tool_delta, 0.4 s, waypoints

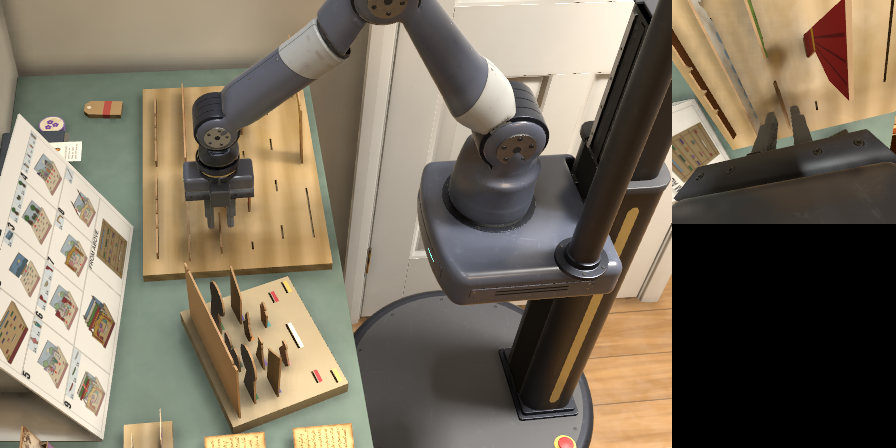R -124 1215 1100, 0 100 0, 99 0 14, 22. Base. Camera 1283, 4 74 67, 100 -6 0

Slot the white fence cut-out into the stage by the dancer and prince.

R498499531 B500500500
